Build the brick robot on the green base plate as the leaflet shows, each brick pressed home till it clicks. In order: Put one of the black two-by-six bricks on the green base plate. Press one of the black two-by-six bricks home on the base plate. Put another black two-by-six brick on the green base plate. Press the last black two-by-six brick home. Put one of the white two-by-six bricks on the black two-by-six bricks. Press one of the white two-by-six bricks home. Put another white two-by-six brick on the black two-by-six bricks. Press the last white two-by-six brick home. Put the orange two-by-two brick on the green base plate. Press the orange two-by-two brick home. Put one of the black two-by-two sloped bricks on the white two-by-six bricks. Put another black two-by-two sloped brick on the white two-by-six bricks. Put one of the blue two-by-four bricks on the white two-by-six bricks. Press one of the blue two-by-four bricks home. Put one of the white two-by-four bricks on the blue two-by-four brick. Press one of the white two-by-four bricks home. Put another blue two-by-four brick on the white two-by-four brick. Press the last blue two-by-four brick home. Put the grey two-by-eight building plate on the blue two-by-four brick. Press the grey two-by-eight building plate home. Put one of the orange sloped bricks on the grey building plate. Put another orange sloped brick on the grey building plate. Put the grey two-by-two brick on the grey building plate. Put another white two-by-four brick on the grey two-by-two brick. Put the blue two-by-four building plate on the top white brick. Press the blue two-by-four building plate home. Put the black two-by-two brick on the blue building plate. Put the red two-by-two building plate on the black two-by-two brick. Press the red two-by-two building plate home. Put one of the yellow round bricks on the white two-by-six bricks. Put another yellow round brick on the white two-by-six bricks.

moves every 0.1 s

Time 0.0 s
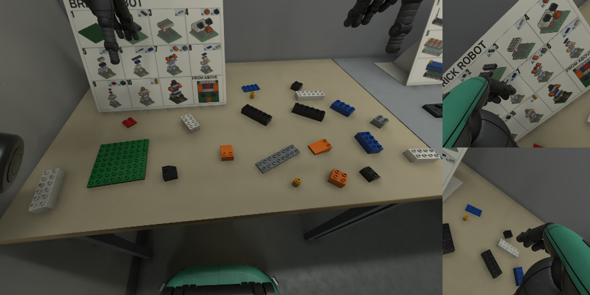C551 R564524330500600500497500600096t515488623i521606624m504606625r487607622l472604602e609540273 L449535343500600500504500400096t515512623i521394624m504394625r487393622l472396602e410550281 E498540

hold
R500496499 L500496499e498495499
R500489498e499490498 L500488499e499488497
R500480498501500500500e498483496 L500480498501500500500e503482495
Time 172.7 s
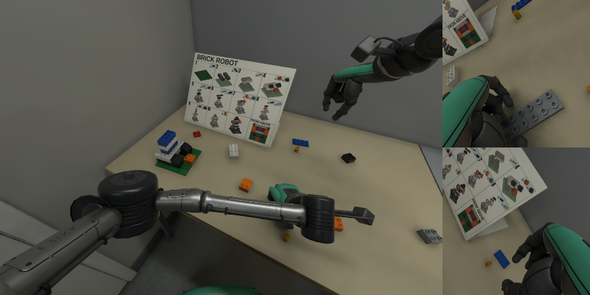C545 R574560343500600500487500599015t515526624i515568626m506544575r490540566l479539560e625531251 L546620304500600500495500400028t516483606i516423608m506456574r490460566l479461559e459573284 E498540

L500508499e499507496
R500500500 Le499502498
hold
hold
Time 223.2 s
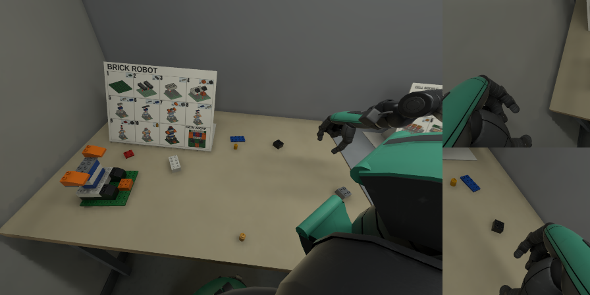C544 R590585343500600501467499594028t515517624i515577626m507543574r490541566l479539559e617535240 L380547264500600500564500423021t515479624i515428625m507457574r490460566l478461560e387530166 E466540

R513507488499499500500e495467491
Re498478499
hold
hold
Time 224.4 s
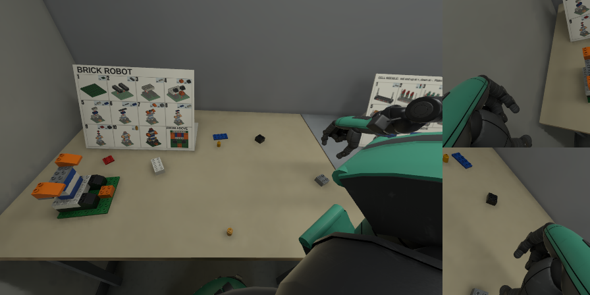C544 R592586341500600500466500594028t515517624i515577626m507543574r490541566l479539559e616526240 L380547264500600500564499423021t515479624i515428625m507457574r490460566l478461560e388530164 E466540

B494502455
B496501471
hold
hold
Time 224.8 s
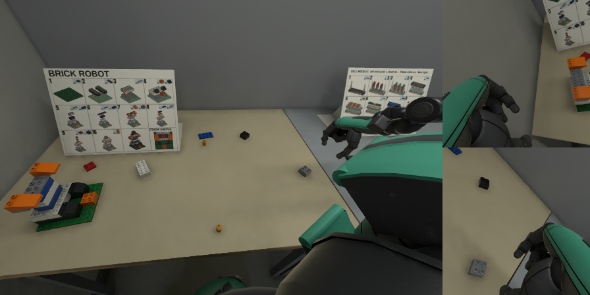C544 R592586341500600500466500594028t515517624i515577626m507543574r490541566l479539559e616527237 L380547264500600499564500423021t515479624i515428625m507457574r490460566l478461560e387530166 E466540

hold
R501500500
hold
hold
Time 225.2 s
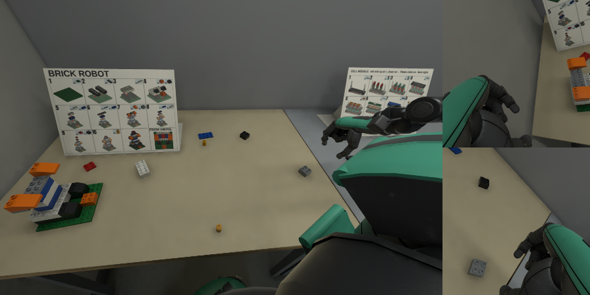C544 R592586341500600500466500594028t515517624i515577626m507543574r490541566l479539559e616527237 L380547264500600499564500423021t515479624i515428625m507457574r490460566l478461560e387530166 E466540

hold
R498497501500493500500
R497495502500485500500
R496496502500480500500
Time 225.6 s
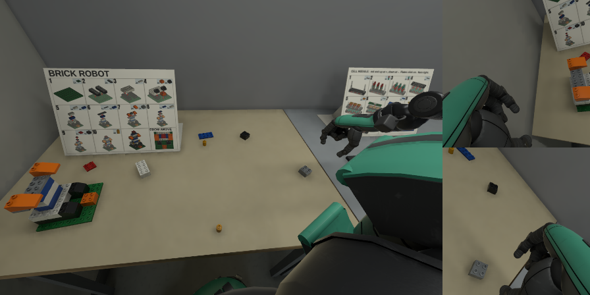C544 R591585341500600500453500588028t515517624i515577626m507543574r490541566l479539559e617529239 L380547264500600499564500423021t515479624i515428625m507457574r490460566l478461560e387530166 E466540

R494498502500477500500
R493500503500474500500
R492501504500472500500
R492504505500470500500
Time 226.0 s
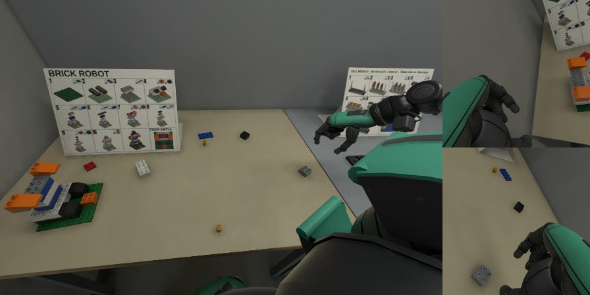C544 R588585343500600500422500562028t515517624i515577626m507543574r490541566l479539559e619534246 L380547264500600500564500423021t515479624i515428625m507457574r490460566l478461560e387530166 E466540

R492507504500469500500
R493511503500468500500
R495513503500468500500
R496516502500469500500e498508533
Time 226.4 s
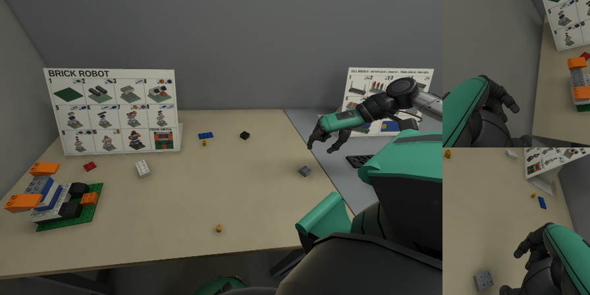C544 R585590344500600500402500519028t515517624i515577626m507543574r490541566l479539559e619538260 L380547264500600500564500423021t515479624i515428625m507457574r490460566l478461560e387530166 E466540

R496518502500469500500
R497520501500469500500
R498521501500471500500
R499522500500473499500
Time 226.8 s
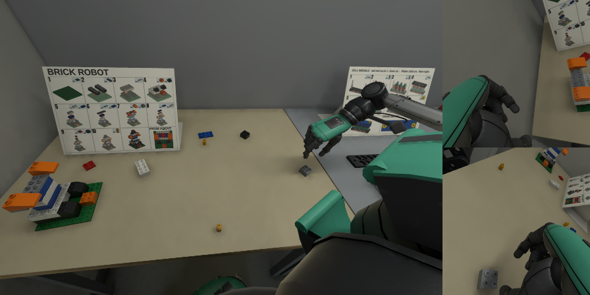C544 R584599344499600500404500474028t515517624i515577626m507543574r490541566l479539559e618538273 L380546264500600500564500423021t515479624i515428625m507457574r490460566l478461560e387530166 E466540

R500522500500475499500
R500524500500478500500
R500524500500482500500
R500515500500490499500
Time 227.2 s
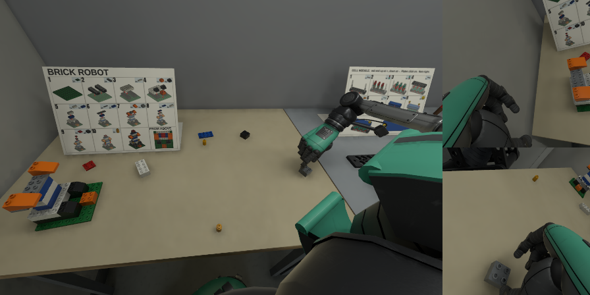C544 R584609344500600500416500446028t515517624i515577626m507543574r490541566l479539559e615538283 L380547264500600499564500423021t515479624i515428625m507457574r490460566l478461560e387530166 E466540

hold
R500500500500500500500
hold
hold
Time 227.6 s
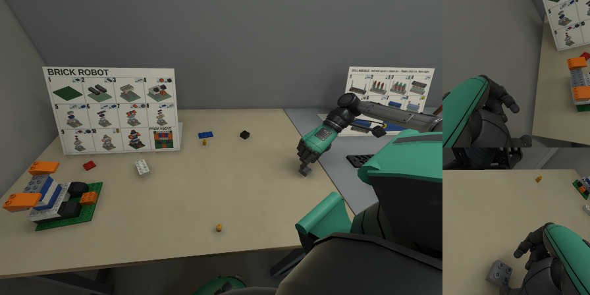C544 R584610345500600500416500445028t515517624i515577626m507543574r490541566l479539559e614538284 L380547264500600500564500423021t515479624i515428625m507457574r490460566l478461560e387530166 E466540

R502509499
R503517498
R502517498
R501514499
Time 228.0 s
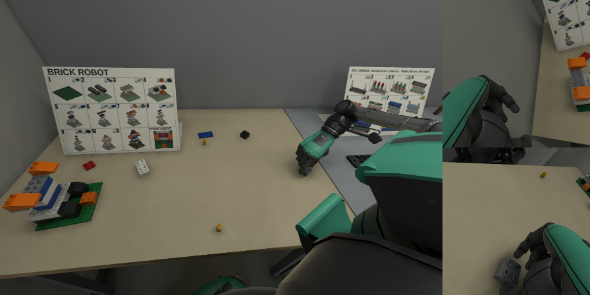C544 R584616344500600500416500445028t515517624i515577626m507543574r490541566l479539559e614538285 L380547264500600499564500423021t515479624i515428625m507457574r490460566l478461560e387530166 E466540

R501508499
hold
hold
Rt500503500i500497500
Rt500508500i500491500
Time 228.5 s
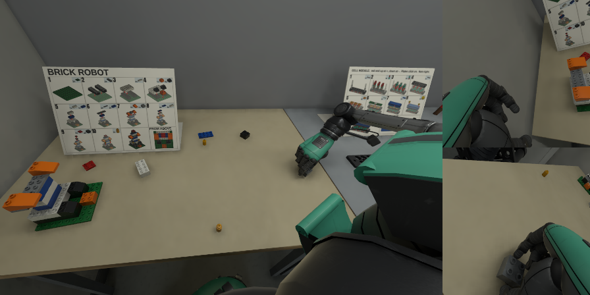C544 R585617344500600500416500445026t515519624i515575626m507543574r490541566l479539559e613538286 L380547264500600499564500423021t515479624i515428625m507457574r490460566l478461560e387530166 E466540

Rt500512500i500487500
Rt500511500i501488500
Rt500505500i500496500
Rt501507498i502490497m500500499r500500499l500500499
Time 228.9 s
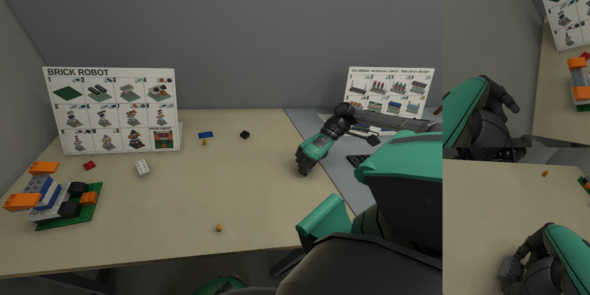C544 R585617344500600500416500445016t515525625i515568626m507543574r490541566l479539559e613538286 L380547264500600499564500423021t515479624i515428625m507457574r490460566l478461560e387530166 E466540

Rt502516495i503482494m500500497r500500497l500500498
Rt502523492i504475491l501500497
Rt502524492i503477492m500500497r500500497
Rt502525492i503476491m500500497r500500497l501501497
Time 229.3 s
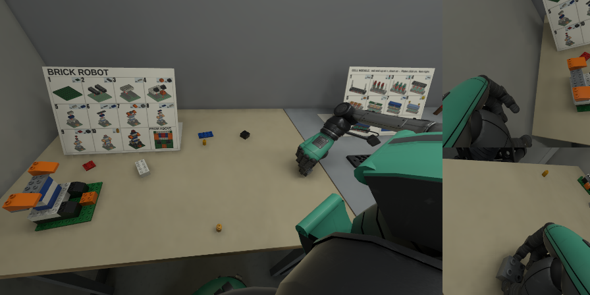C544 R585617344500600500416500445014t515525624i515566625m507544571r491541563l480539557e613538286 L380547264500600499564499423021t515479624i515428625m507457574r490460566l478461560e387530166 E466540

R499498500m500500497
R496487499m500500497r499500497l500500498
R491476498m500500497r499500497l500500498
R479474496501501500500
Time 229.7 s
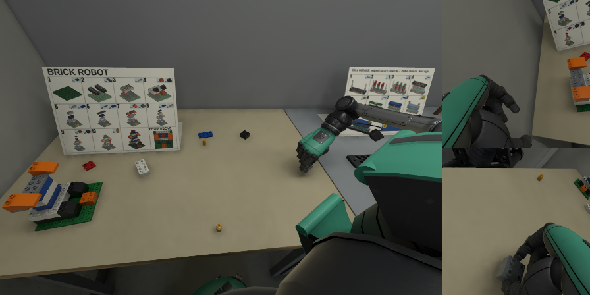C544 R581610343500600500416500445014t515525624i515566625m507544567r490540559l479540554e614538284 L380546264500600499564499423021t515479624i515428625m507457574r490460566l478461560e387530166 E466540

R467476493500502500500m500500497r500501497l500501498
R457479491500503500500e502502496
R452483491500503500500e500503500
R451485491500503501500m500501498r500501499l500501499e498501505
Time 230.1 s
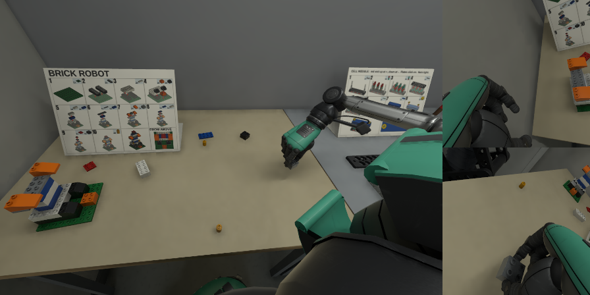C544 R562603340501600501414501449014t515525624i515566625m507544564r490541557l479541552e615539282 L380547264500600499564500423021t515479624i515428625m507457574r490460566l478461560e387530166 E466540

R450487489499503501500e497500508
R449488489
R449488490500502501500r500501499
R449489490500503501500
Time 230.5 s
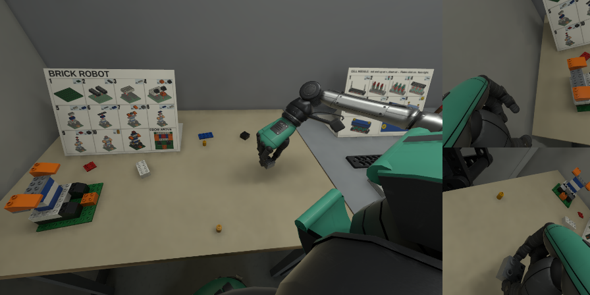C544 R540597336500600500412500452015t515525624i515566625m507545563r490542556l478541551e613538288 L380547264500600499564499423021t515479624i515428625m507457574r490460566l478461560e387530166 E466540

R449489490500503501500
R449490489500503501500
R449491489500503500500
R449491490500503500500
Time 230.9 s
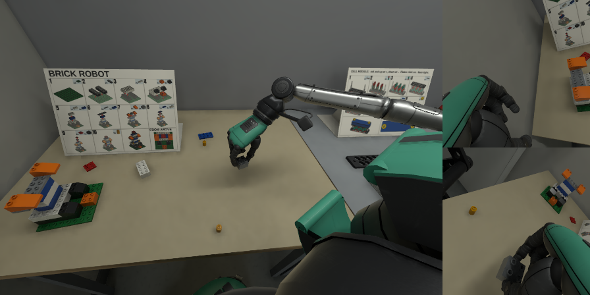C544 R517593331501600500410501456015t515525624i515566625m507545563r490543556l478541551e607536298 L380547264500600499564500423021t515479624i515428625m507457574r490460566l478461560e387530166 E466540

R449491490500503501500
R448491490500503501500
R449491490501503501500
R449491490501503501500e468492529
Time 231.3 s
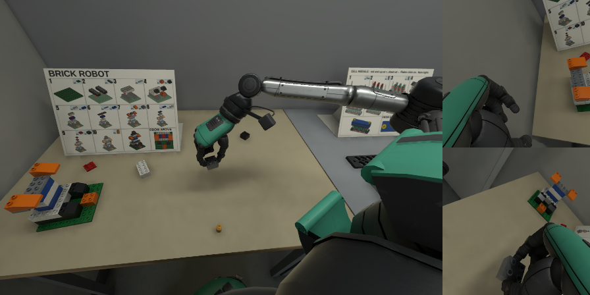C544 R495589326501600500408501460015t515525624i515566625m507545563r490543556l478541551e595534311 L380547264500600499564500423021t515479624i515428625m507457574r490460566l478461560e387530166 E466540

R448492490e462491529
R448492491500503501500e459490527
R448493490500503501500
R448492491501503501500
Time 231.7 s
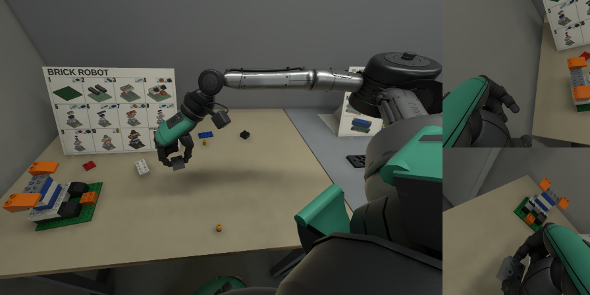C544 R472585322501600500407500463015t515525624i515566625m507545563r490543556l478541551e578529323 L380547264500600499564499423021t515479624i515428625m507457574r490460566l478461560e387530166 E466540

R448492491501503501500
R449493491501503500500
R448493490500503501500e451490510
R447493490500503501500e451490506
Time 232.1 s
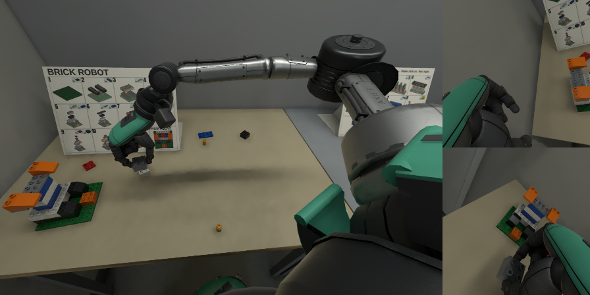C544 R450582317501600499406500467015t515525624i515566625m507545563r490543556l478541551e557525329 L380546264500600499564499423021t515479624i515428625m507457574r490460566l478461560e387530166 E466540

R447494491501503501500e449492502
R448494491501503501500e448493498
R448494491501503501500e448494494
R448496491501503501500e448498491
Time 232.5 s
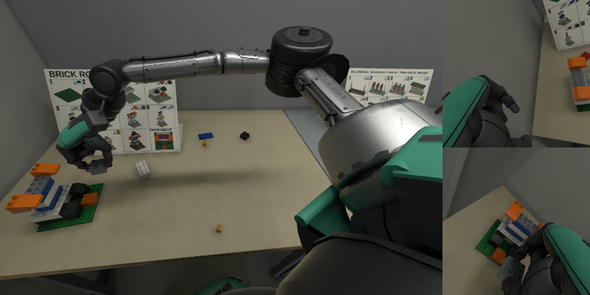C544 R426580313501600500404501471015t515525624i515566625m507545563r490543556l478541551e534524329 L380548265500600499564500423021t515479624i515428625m507457574r490460566l478461560e387530166 E466540

R447496491501503501500e449499487
R447498491e449502483
R447498491501503501500
R451502491501503501500
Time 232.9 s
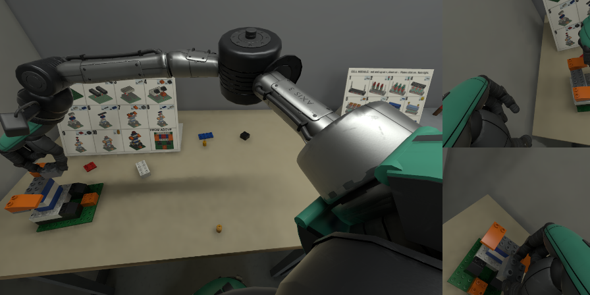C544 R404580309501600500403501475015t515525624i515566625m507545563r490543556l478541551e512524321 L380548264500600499564499423021t515479624i515428625m507457574r490460566l478461560e387530166 E466540

R456504492501503501500
R465510494
R474515496501502501500
R486511499
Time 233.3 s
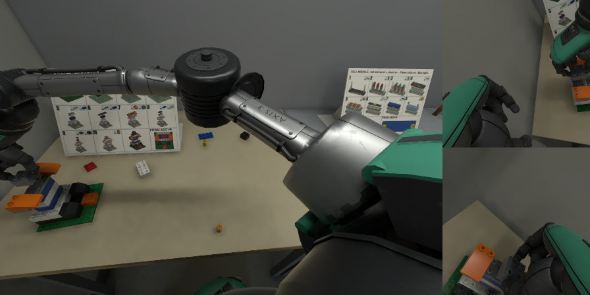C544 R390584306501600500403501478015t515525624i515566625m507545563r490543556l478541551e497530311 L380548264500600499564499423021t515479624i515428625m507457574r490460566l478461560e387530166 E466540

R496504501
R500501501500500501500
hold
hold
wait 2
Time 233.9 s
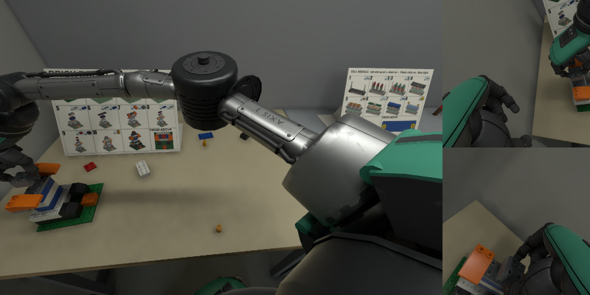C544 R390585306500600500403500478015t515525624i515566625m507545563r490543556l478541551e496531310 L380548264500600499564499423021t515479624i515428625m507457574r490460566l478461560e387530166 E466540

R499505501500499500500
R498510502500498500500
R498511501e497514498
R499509500e499513500
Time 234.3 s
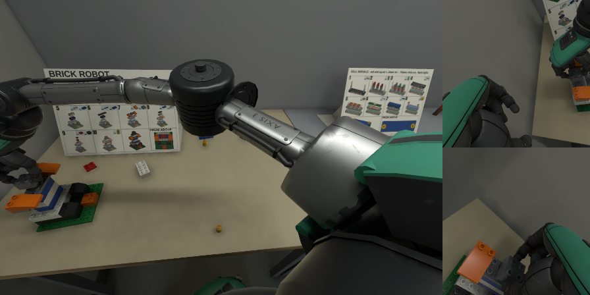C544 R389588307500600500403500476015t515525624i515566625m507545563r490543556l478541551e495534310 L380547264500600499564500423021t515479624i515428625m507457574r490460566l478461560e387530166 E466540

R500507500
R501504500t501525492
hold
hold
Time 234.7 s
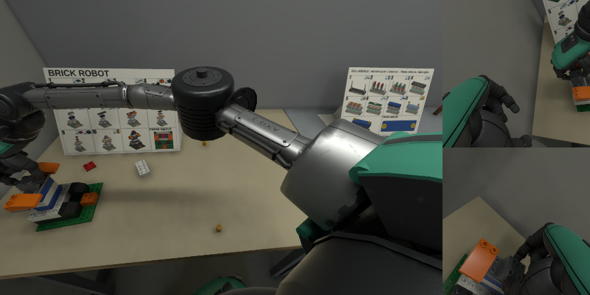C544 R389590307500600500403500476015t515526624i515566625m507545563r490543556l478541551e495536310 L380547264500600500564500423021t515479624i515428625m507457574r490460566l478461560e387530166 E466540

R500501500
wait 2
R500499500
R500498500
R500498499
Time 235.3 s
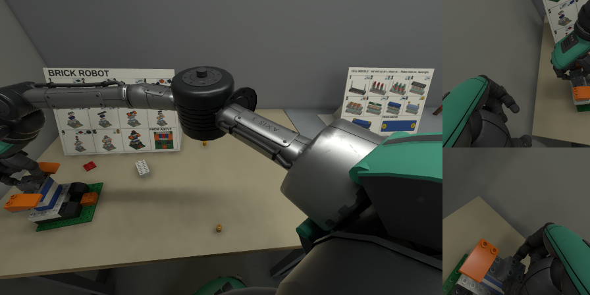C544 R389589307500600500403500476015t515526624i515566625m507545563r490543556l478541551e495535310 L380547264500600499564499423021t515479624i515428625m507457574r490460566l478461560e387530166 E466540

R500498498500501500500
R501500499
R501502500
hold
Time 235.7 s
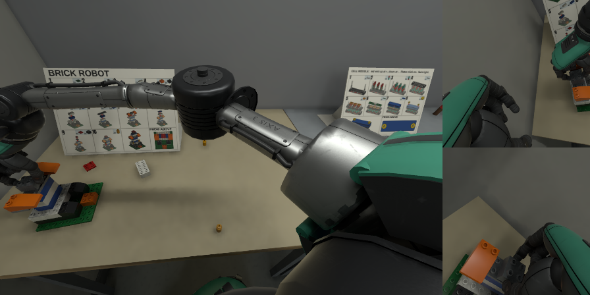C544 R389590306500600500403500477015t515526624i515566625m507545563r490543556l478541551e495535310 L380547264500600499564500423021t515479624i515428625m507457574r490460566l478461560e387530166 E466540

R500501500
hold
hold
R500502500t503527491i505474490
R500504500i505473490
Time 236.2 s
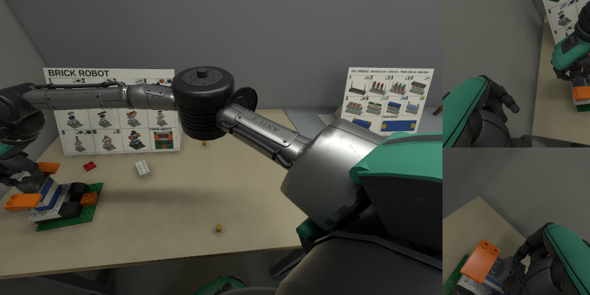C544 R389590307500600500403500477015t515526624i516566625m507545563r490543556l478541551e495535310 L380547264500600499564500423021t515479624i515428625m507457574r490460566l478461560e387530166 E466540

R500506500
R500508499
R500509499t501527491
R500510498e500510499
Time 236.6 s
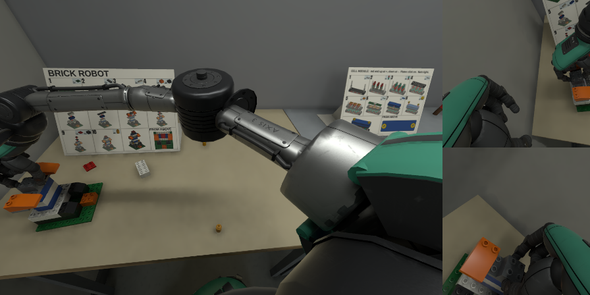C544 R389591307500600500403500478014t516526624i518566626m507545563r490543556l478541551e495536310 L380547264500600499564500423021t515479624i515428625m507457574r490460566l478461560e387530166 E466540

R500512498e500512499
R500514498
R499500500500500499500
R499497500
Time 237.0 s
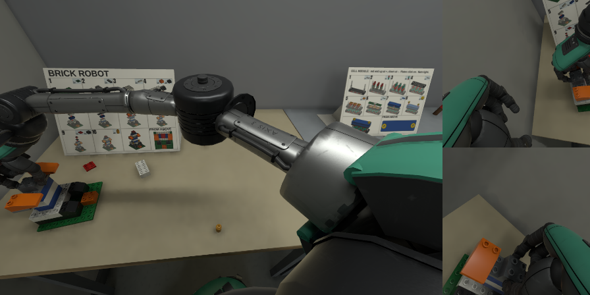C544 R389591307500600500403500478014t514526624i518566626m507545563r490543556l478541551e495538310 L380547264500600499564499423021t515479624i515428625m507457574r490460566l478461560e387530166 E466540

hold
hold
Rt506527491i501473489
hold
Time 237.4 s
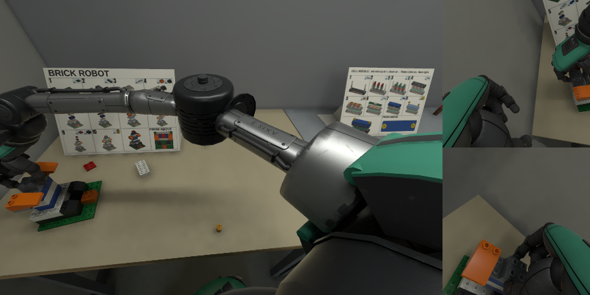C544 R389591306500600500403500478015t513525624i515566625m507545563r490543556l478541551e495538310 L380547264500600499564500423021t515479624i515428625m507457574r490460566l478461560e387530166 E466540

hold
hold
hold
hold
R502499499t502517496i503483495
